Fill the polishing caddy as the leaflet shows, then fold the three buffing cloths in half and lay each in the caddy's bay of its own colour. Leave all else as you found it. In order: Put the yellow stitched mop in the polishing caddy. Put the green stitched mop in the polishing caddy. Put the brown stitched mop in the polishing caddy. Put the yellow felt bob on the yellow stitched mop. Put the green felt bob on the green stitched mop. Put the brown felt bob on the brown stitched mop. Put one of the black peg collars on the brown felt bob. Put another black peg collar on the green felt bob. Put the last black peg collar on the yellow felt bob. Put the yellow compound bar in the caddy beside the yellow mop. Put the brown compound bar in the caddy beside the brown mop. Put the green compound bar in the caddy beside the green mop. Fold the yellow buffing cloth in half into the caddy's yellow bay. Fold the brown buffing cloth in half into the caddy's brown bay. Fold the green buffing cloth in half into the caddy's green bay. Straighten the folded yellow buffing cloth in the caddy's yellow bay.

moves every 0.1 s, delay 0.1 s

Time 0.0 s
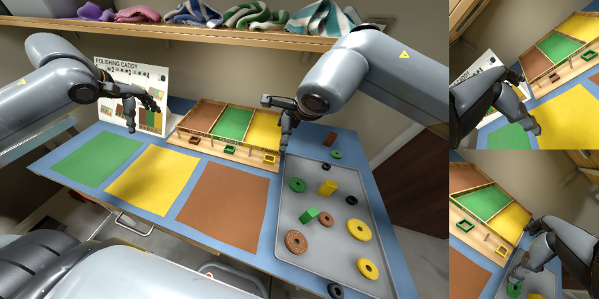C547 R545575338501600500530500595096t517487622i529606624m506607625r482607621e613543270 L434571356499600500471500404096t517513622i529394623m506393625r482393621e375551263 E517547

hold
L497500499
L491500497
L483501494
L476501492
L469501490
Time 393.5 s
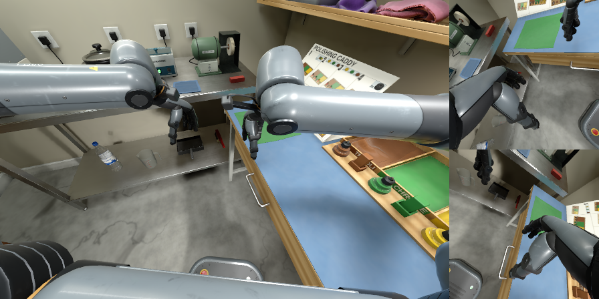C548 R520581330502596473500527596084t517496623i528597625m506597625r483598621e608538287 L466581344495597476459476412085t517504624i528403625m506403625r483402621e388520283 E505549

R500500500 B487499569
B488499563
B490499555
L501499500 B491499547
L502500501 B492499539
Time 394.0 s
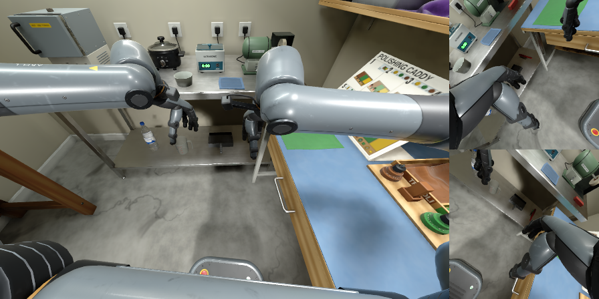C548 R520581330502596473500527596084t517496623i528597625m506597625r483598621e606538290 L466581344495597476459476412085t517504624i528403625m506403625r483402621e386520279 E505549

R502500500 B494499529
B497499519
B499500509
L502500501 B504500502
B513500500
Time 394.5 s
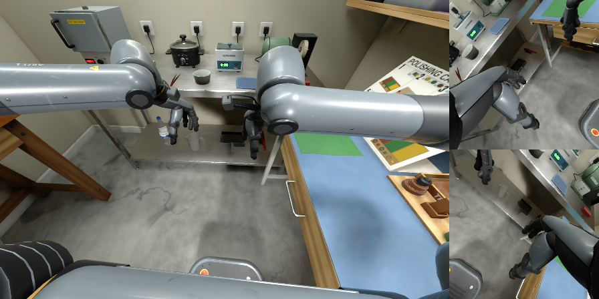C548 R520581330502596473500527596084t517496623i528597625m506597625r483598621e606538290 L467581344495597477459477412085t517504624i528403625m506403625r483402621e387520279 E505549

B524500500
R501502503499500500500 B535500501
B545500501
B554500502
B560500501
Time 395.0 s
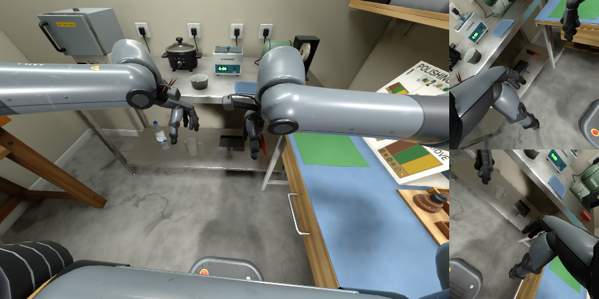C548 R520581330502596473500527596084t517496623i528597625m506597625r483598621e606538290 L467581344495597477459477412085t517504624i528403625m506403625r483402621e387520279 E505549

R500500501 B563500501
B565500500
B565500500
B563500500
B559500500
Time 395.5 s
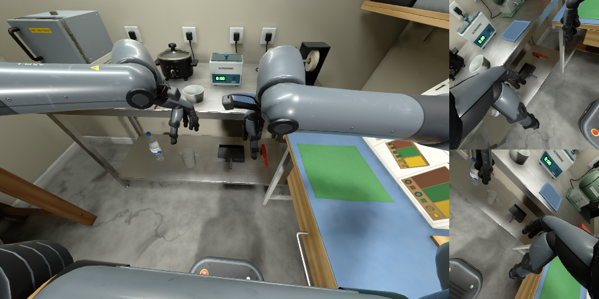C549 R520581330502596473500527596084t517496623i528597625m506597625r483598621e606538286 L467581344495597476459476412085t517504624i528403625m506403625r483402621e386520275 E505549

B552500500
B544500500
B534500499
B523500499
B512500500
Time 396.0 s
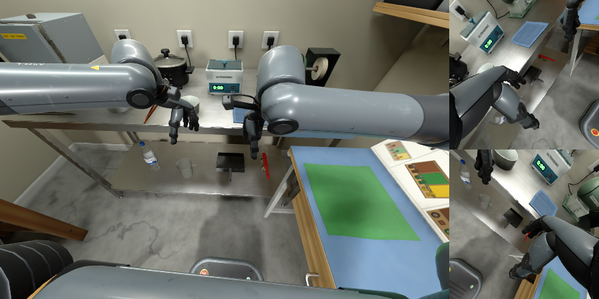C549 R520581330502596472500528596084t517496623i528597625m506597625r483598621e606538289 L467581344495597476459476412085t517504624i528403625m506403625r483402621e386520278 E505549

B503500497
B499500490
B499500480
B499500469
R502501502 L502501502 B499500460
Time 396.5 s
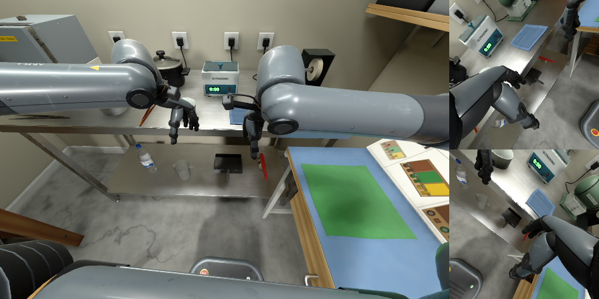C548 R520581330502596473500527596084t517496623i528597625m506597625r483598621e606538290 L467581344495597476459477412085t517504624i528403625m506403625r483402621e387520279 E505549

B499500453
B498500447
B498500441
R501500499500501500500 B498500435
L501500500 B498500429
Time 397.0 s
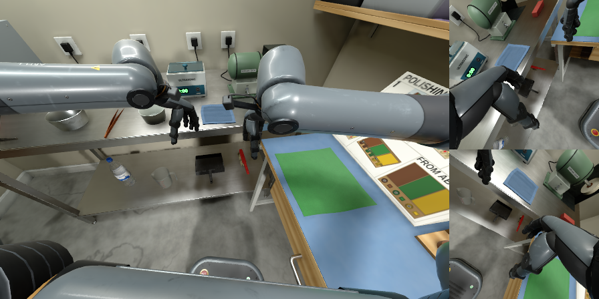C548 R520581330502596473500527596084t517496623i528597625m506597625r483598621e606538290 L467581344495597476459476412085t517504624i528403625m506403625r483402621e387520279 E505549

R501500500 B497500425
B497500421
L501499499 B497500419
B497500418
L500500500500501500500 B497500417
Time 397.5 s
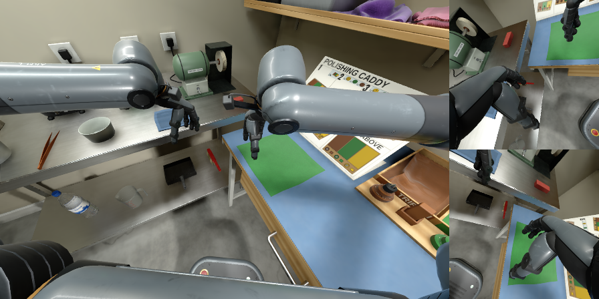C548 R520581330502596473500527596084t517496623i528597625m506597625r483598621e606538289 L467581344495597476459476412085t517504624i528403625m506403625r483402621e387520279 E505549

B498500418
B498500421
B497500424
B497500428
B498500433
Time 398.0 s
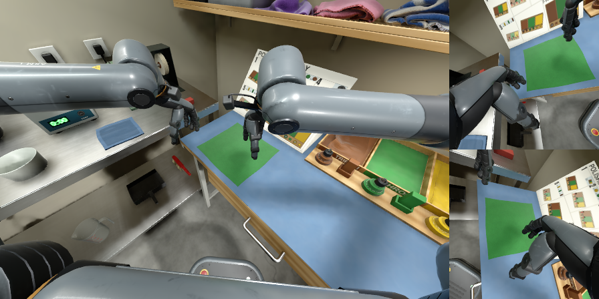C549 R520581330502596473500527596084t517496623i528597625m506597625r483598621e606538289 L467581344495597476458476413085t517504624i528403625m506403625r483402621e387520279 E505549

B498500439
B498500446
L499500500 B498500454
B499500462
B499500471
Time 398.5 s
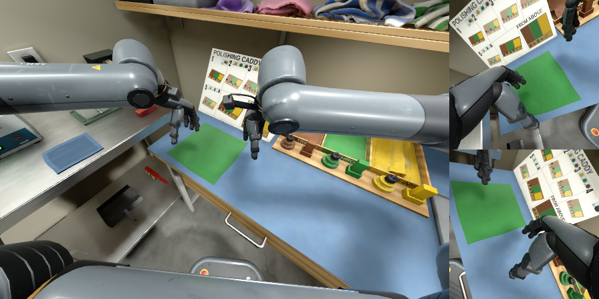C549 R520581330502596473500527596084t517496623i528597625m506597625r483598621e605538291 L467581344494597476458476412085t517504624i528403625m506403625r483402621e386520278 E505549

R499500500 L499500500500499500500 B499500480
R498500500 B499500490
R498500500500499500500 L498500499
hold
hold
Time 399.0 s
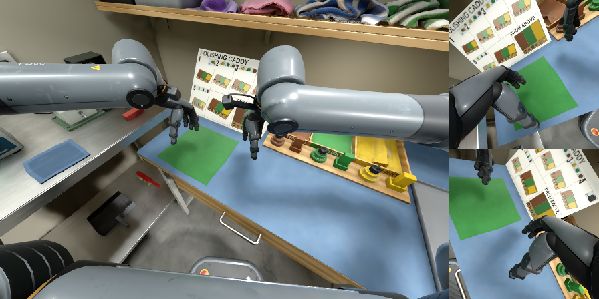C548 R520581330502596473499527596084t517496623i528597625m506597625r483598621e606538290 L467581344495597476459476412085t517504624i528403625m506403625r483402621e387520279 E505549

hold
hold
R494501503502502500500 L498501506501501499500
R487502507504505500500r500499500 L494502512503503499500i500501500r500501500
R479504512506509499500 L490504520505505498500t500497501m500501500
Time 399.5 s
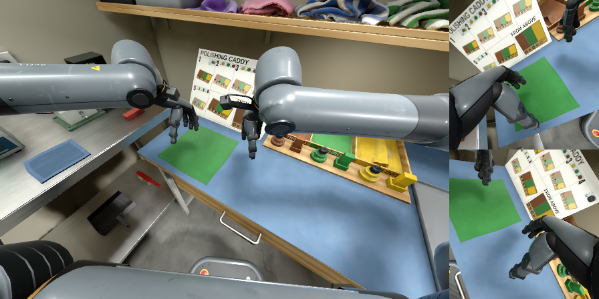C548 R518582331501597474502525597084t517496623i528597625m506597625r483598621e605538291 L466581346495597477457478412085t517504624i528403625m506403625r483402621e386520279 E505549

R473506515508511499500t500501500i500499500m500499500 L488506526507507497500t500499500
R470510517509512499500r500499500 L486510529508508497500t500497500i500501500r500501500
R470512518509513499500t500501500i500499500r500499500 L486513529508507497500t500491501i500505501m500502500r500501500
R471515518509512499500t500504501i500499500m500499500 L488515527507507497500t500501500i500499500m500499500
R474516517508511499500t500501500m500498500r500499500 L490516524507506497500t500496500i500503500m500502499r500501500
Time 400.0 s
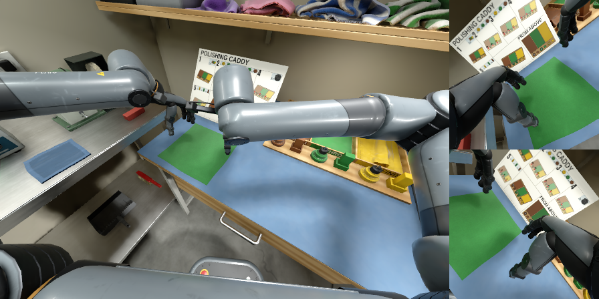C548 R502587341500600491525509596082t517498624i528596625m506596625r483596621e586541304 L459587362498600492444492418076t517498625i528406626m506404625r483404621e385524280 E505549

R478518514507509499500t500504500m500499500r500499500 L491518520506505498500t500504498i500499499m500501499r500501500
R482520511506508499500t500500499i500499500m500499500r500499500 L492520516505505499500t500499500i500501500m500501500r500502500
R486521509504506500500t500502500m500499500r500499500e481507507 L493521512504504499500t500489500i500506500m500505500
R490522507503504500500t500499500i500499500r500498500e487507505 L495521509503502499500t500501500i500500499m500501501
R494523504502502500500r500499500e492509503 L498522505502501499500i500499499
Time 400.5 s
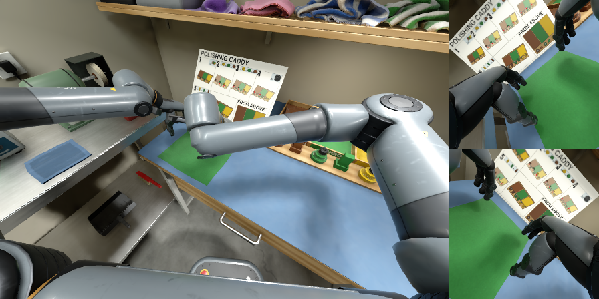C549 R493598348500600499538501593078t517501623i528594625m506595625r483595621e575546309 L455598370500600499438499422069t517494625i528409625m506407624r483405621e386528283 E505549

R497524502501501500500e495511502 L499524502i500496500m500498500
R499524501 L500524501e502505505
R500524500 L500524500
R500520499 L501519500
R500514499 L501514499
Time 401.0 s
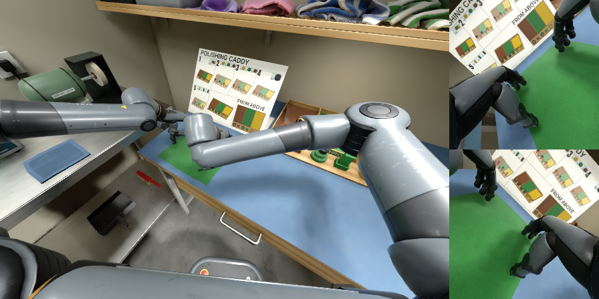C548 R492610349501600501539499592078t517500624i528594625m506595625r483594621e571550310 L454610371500600500437500422078t517500624i528406625m506406625r483406621e386531286 E505549

R500507500 L500507499
hold
hold
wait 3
R501499500
hold
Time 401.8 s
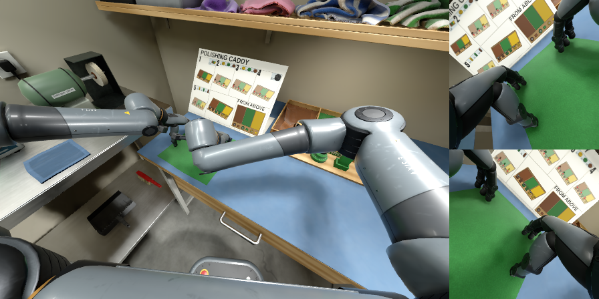C548 R492613349501600501539499592078t517500624i528594625m506595625r483594621e571552310 L454613371500600501437501422078t517500624i528406625m506406625r483406621e387532287 E505549

hold
hold
R500501500 L499501500
R500503500 L500503501
R500504499 L500503500
R500503500 L500503500
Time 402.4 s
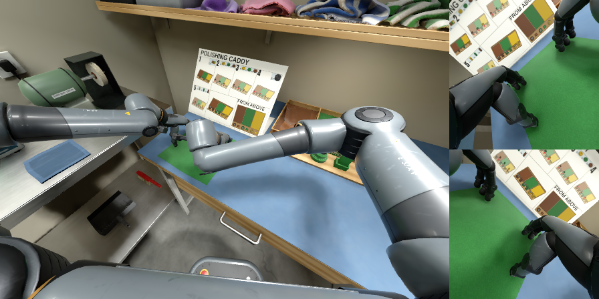C549 R492614348501600501539499592078t517500624i528594625m506595625r483594621e571552310 L454614371500600501437501422078t517500624i528406625m506406625r483406621e387533287 E505549

R500503500 L500503500
R500503500 L500503500
L500502499
hold
hold
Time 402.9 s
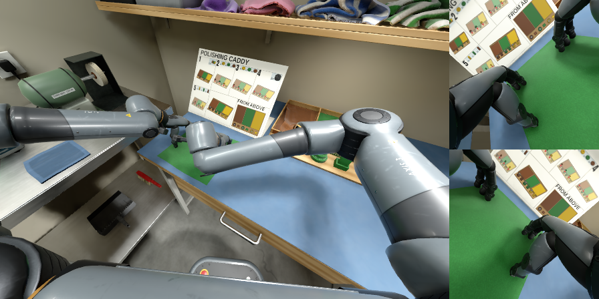C549 R492615349501600501539499592078t517500624i528594625m506595625r483594621e571553310 L454615371500600501437501422078t517500624i528406625m506406625r483406621e387533287 E505549

hold
R500501500 L500500500
R500502500 L500502500
R500502500 L500503500
R500502500 L500503500
R500503500 L500503500
R500504500
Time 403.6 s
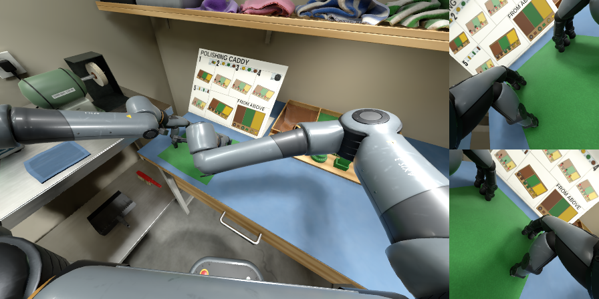C548 R492616349501600501539499592078t517500624i528594625m506595624r483594621e571553310 L454615371500600501437501422078t517501624i528406625m506406624r483406621e387534288 E505549

L500503500
Rm500499500
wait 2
Rm500499501
Rt500503500i500499500m500496501r500498500 Lt500498500i500502500m500503501r500502500
Rt500505500i500496500m500494501r500496500 Lt500496500i500504500m500505500r500504500
Rm500495500r500496500 Lr500504500
Rt500506500i500496500r500496500 Lt500496500i500504500m500505500r500504500
Rt500506500i500496500m500499500r500496500 Lt500495500i500504500m500505500r500504500
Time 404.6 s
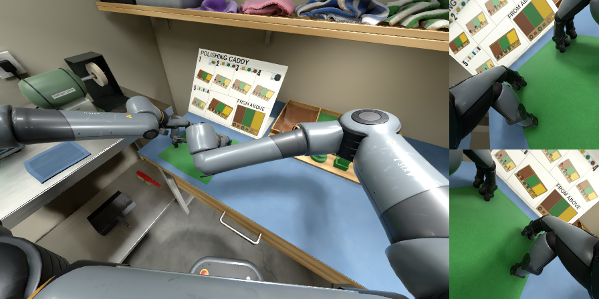C548 R492616349501600501539498592074t516501623i528590625m506593624r484590621e571553310 L454615372500600501437501422074t516499624i528410625m506408624r484410621e387534288 E505549

Rt500507500r500495500 Li500504500m500505500r500505500
Ri500496499r500495500 Lt500495500i500504500m500505500r500505500
Rt500507500r500495500 Lt500494500i500504500m500505500r500505500
Rt500507500i500495500m500499500r500495500 Li500504500m500505500r500505500
Ri499494500r500495500 Lt501494500i500504500m500505500r500505500
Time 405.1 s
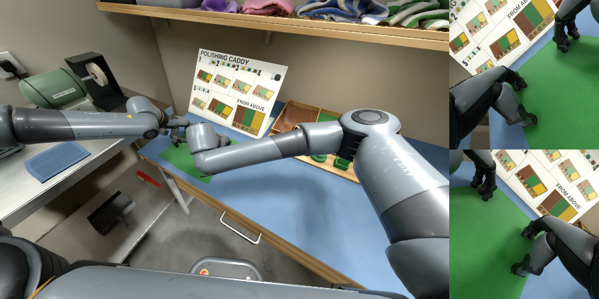C548 R492616349501600501539499592069t516505623i527585624m506594624r484583621e571554310 L454615372500600501437501422066t516496623i527416625m506411624r484417621e387534288 E505549

Rt501507500i499494500r500495500 Lt501494500i500505500m500505500r500505500
Rt501502500i500495500r500495500 Lt501494500m500505500r500505500
Ri500495500r500495500 Lt500494500i500505500m500505500r500505500
Ri500495500r500495500 Lt500494500i500505500m500505500r500505500
Rr500495500 Lt500494500m500505500r500505500
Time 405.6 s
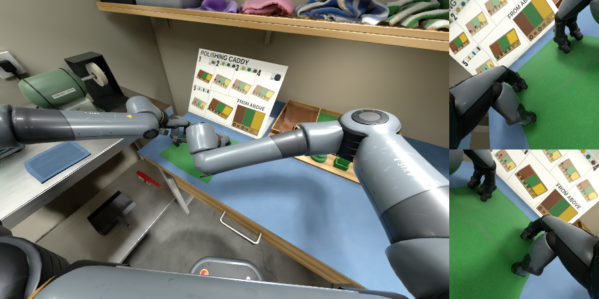C548 R492616349501600501539499592065t516505623i527580624m506594624r485575621e571553310 L454615372500600501437501422057t516491623i527420625m506415624r485425621e387534288 E505549

Rr500495500 Lt500494500i500505499m500505500r500505500
Ri500495500r500495500 Lt500494500i500505499m500505500r500506500
Rr500495500 Li500505500m500505500r500505500
Rr500495500 Lt500494500i500504500r500506500
Rt501511501m500497501r499511500 Li500504500m500505500r500506500
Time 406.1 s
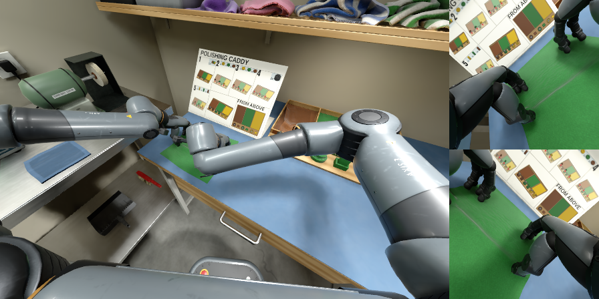C548 R492616349501600502539498592065t516505623i526579625m506593624r486568621e571553310 L454615372500600501437501422050t516488623i526426624m506417625r486432621e387534288 E505549

Rt502526498i499488498m500493500 Lt501494500i500504500m500505500r501506500
Rt503540493i498480496m500488499 Li500504500m500505500r501506500
Rt504542490i498480495m500485499r500502500 Lt501494500i500504500m500505500r501506500
Rt503532489i499482495m500485498r501494500 Li500504500m500505500r501506500
Rt502517493i499486496m500484498r501490500 Lt500494500i500504500m500505500r501506500
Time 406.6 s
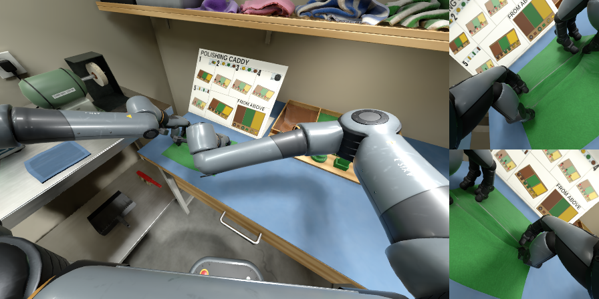C548 R492616349501600501539498592011t519544617i525559621m506584624r485579621e571554310 L454615372500600501437501422042t516485624i525432624m506420625r486442621e387534288 E505549

Ri499488496m500486498r501489500 Lt500493500i500504500m500506500r501506500
Rt501511496i499485496m500491499r501491500 Lt500494500i500504500r501506499
Rt501512495i499484495m500493499r501492500 Lt500493500i500504500m500506500r501506499
R500503500t502514494i499483494m500495500r501494500 Lt500493499i500504500m500506499
Rt503515493i499482493m500495500r501494499 Lt500492499i500505500m500506499
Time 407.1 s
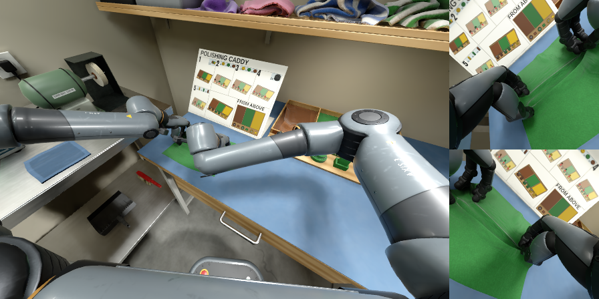C548 R492616349501600501539499592000t517550616i524555622m506564621r486563621e571554310 L454615372500600501437501422032t516480624i525438625m506425625r487451621e387534288 E505549

Rt504515493i498482493m500495500r500495499 Lt500492500i500505500m500506500
Ri498481492r500496500 Li500505500m500505500
Rt505516492i498480491m500496499r500496500 Lt501494500i499506500m500505500
Rt505517491i498479491m500496499r500496500 Lt501492500i499506500m500506500
Lt501491500i499507500m500505500
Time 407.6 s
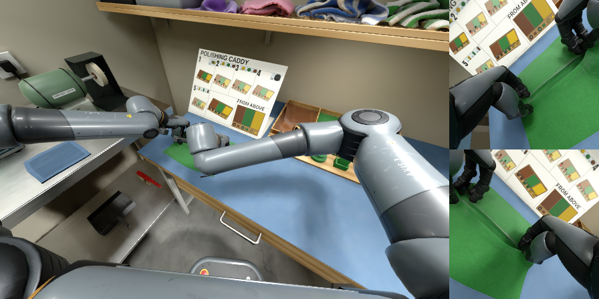C548 R492616349501600501539498592000t516551617i524553624m506560622r487556621e571554310 L454615372500600501437501422017t517472624i524443626m506434625r487452621e387534288 E505549

Rt505518490i498478490m500496499r500498500 Lt500493500i499508499m500505500
Rt506519490m500496499r500498500 Lt500492499i499508498m500506499
Ri498478490 Lt500492499m500506499
Rt506520489i498477489m500495498r500498500 Lt500492499m500506500
Lt500495499i500501499m500505500
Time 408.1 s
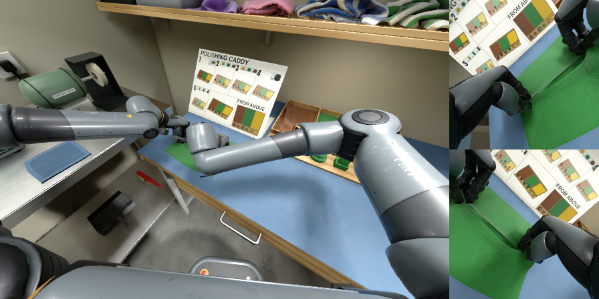C548 R492616349501600502539498592000t515550618i524552625m506559622r487553621e571553310 L454615372500600501437501422005t517467625i524450625m506441624r487452621e387534288 E505549

Rt506521489i498477489m500495498 Lt500497499m500505500
Rt506521488r500499500 L499505500m500506500
Ri498477489m500494498 Lm500504500
R500505499499500500500t507522488i498476489r500499500 Lt501481494i499509496m500504497
Rr500499500 Lt504467487i499517493m500508495
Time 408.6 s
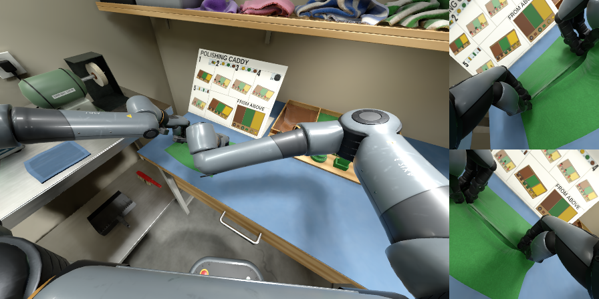C548 R492615349500600502539498592000t515550618i524552625m506559623r487552621e571553310 L455615372500600501437501422003t517468625i524452624m506444625r487452621e387534288 E505549

Ri498476488m500494497r500499500 Lt506457478i498522488m500511493
Ri498475487m500493497r500498500 Li498523488m500509496
R501505501t507524486
Ri498476488 Lt506460479
Ri498477488
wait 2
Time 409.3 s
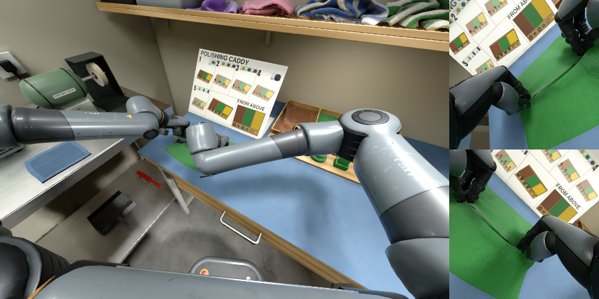C548 R492615349500600501539499592000t514550619i524550625m506558623r487550621e571554310 L455615372500600501437501422000t515464624i524450625m506447624r487452620e387534288 E505549

R500501501500500500500 L500501501
hold
Lm500509495
Rt508522487
hold
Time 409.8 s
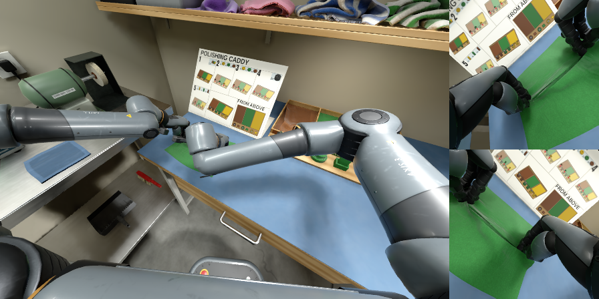C548 R492615349500600502539498592000t513551618i523546623m506558623r487550621e571553310 L455615371500600501437501422000t514462623i524451625m506447624r487452620e387533288 E505549

hold
R500500501 L500501501
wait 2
R500501500
hold
R501503500t507513493i499490495m500499499r499506502 L500502501t507472487i499515493m500502498r499493502
R502505501t501484504i502517503m500515502r498524503 L499504501t504502500i501488502m500485502r498475504
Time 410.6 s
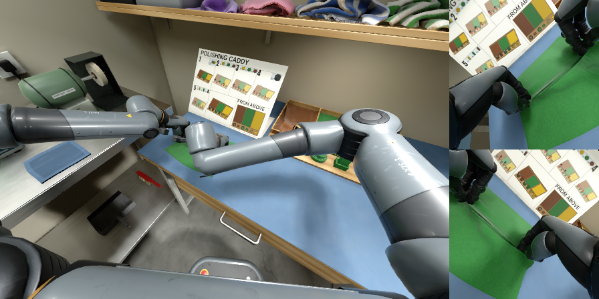C548 R492615348500600502539498592000t513551618i523546623m506559623r487551621e571553310 L455615371500600501437501422000t513462623i524451625m506446624r487451621e387533288 E505549

R502505501t503457506i504540503m500528502r497535501 L499505501t503532502i503466503m500465502r496459501
Rt503450506i504542502m500532501r497534499 L499504501500500499500t503541501i504457500r497467499
R501504502t503459501i504538500 L500504501t502541498i504457498m500473499r498481498
Rt502470498i503528495m500511499r499512498 Lt502529495i503466494m500481497r499489498
Rt502474496i502522494 Lt502522495i501487497m500488498
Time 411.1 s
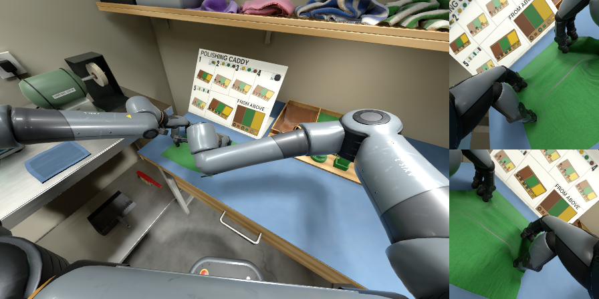C549 R492615349500600502539498592067t516510624i528593625m506593625r483591622e571553309 L455615372501600501437501422076t517498624i528404624m506407624r484410622e386534287 E505549

Rt502476496i501505499 Lt501518496m500497500
Rt502481496i499494502 Lt500507498i500505501m500501501
R498503498t501490498i499491503 L499502499t499492502i499507502r500502500
Rt499506502m500498501r500499500 Lt499482504i499510502m500505501r500505500
Rt499517504i500494501m500496501r500495500 Lt500476504i499512502m500508501
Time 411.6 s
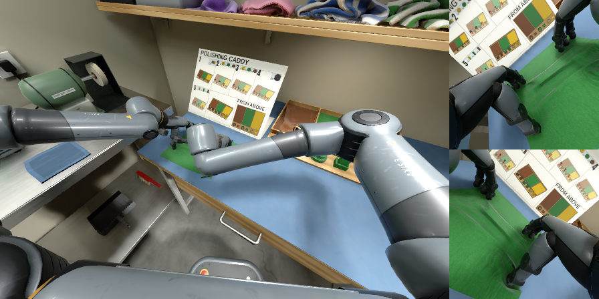C548 R492616349501600502539498592094t518486620i528595625m506597624r483594621e571554310 L454615372501600501437502422089t517508622i528404624m506402624r483407621e386534287 E505549

Rt499525504i499491501m500494501 Lt500479502i499510501
Rt500527502i499488501m500492500 L500503500t500481501i500507500m500507500r500502500
Rt501523501r500498500 Lt500484500i500505500m500505500r500503500
Rt501518500i500494500m500495500r500497500 Li500505500m500505500r500505500
R503504504t501510499i500499499r500496500 L502504503t501491500i500502500r500505500
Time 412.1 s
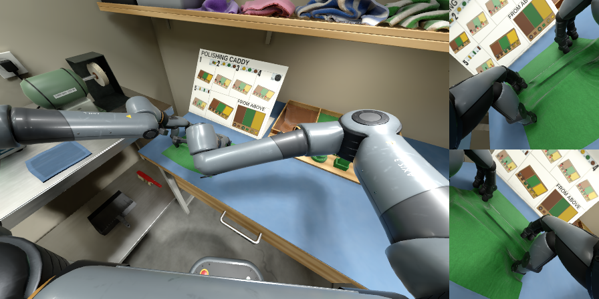C548 R492615348500600501539499592061t516509625i527582626m506589624r484588621e571554310 L454615371501600501437501422061t516492624i527417625m506411625r484413621e387534288 E505549

Rt501505499m500498500r500495500 Lt501494500m500504500r500505500
Ri500500499m500497500r501494500 Lt501496500r500505500
R502504502501501499500i500499500m500496500r501494500 Lt501497500i500499500
Rt500504500m500497500r500495500 Lt501497500i500498500
R501504502t500503500 L500504501t500497500m500501500
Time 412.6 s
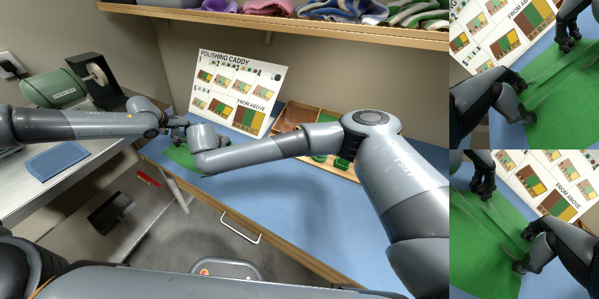C548 R492616349500600501539499592058t517508624i527581625m506585625r484580621e571554310 L455615372501600501437501422061t516493624i527417625m506414625r484420621e387534288 E505549

Rr500498500 Lt500498500
hold
Rt500503500i500501500 Li500499500r500499500
R501504502t500499500i501505500m500503500r500505500 Lt500501500i500496500m500497500r500495500
R502504503r499507500 L501504501t500502500i501494500m500496500r499492500
R502504504t500493500i501512500m500509500r499514500 L502504502t500509500i501489500m500490500r499485500
Rt500498500i500505500m500503500r499507500 Lt501504500i500495500m500495500r499493500
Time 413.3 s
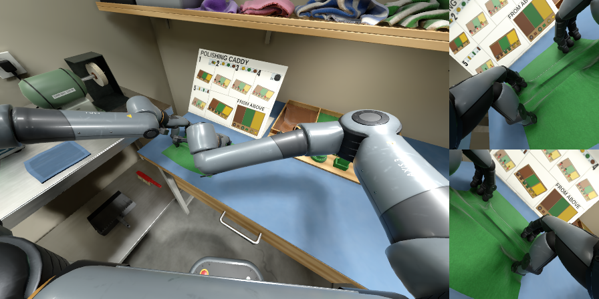C548 R492616349500600501539499592066t517505624i527587625m506587624r484586621e571554310 L455615372501600501437501422069t516496624i528410625m506411624r484411621e387534288 E505549

R501503503t500493500i501508500m500509500r499509500 L501504502t501509499i501493499m500490500r499492500
R501503502t500495500i500503500m500506501r500503500 Lt501509499m500492500
R501503502t500489499i501508499m500513500r499508500 L500504501t501513499i501493500m500488500r499493500
R501503502t500492500i500503500m500507500r500503500 L501504502t501509499i500498500m500490500r500498500
Rt500488498i501507500m500513499r499507500 L501504502500500500500t501510498i500496500m500486499r500495500
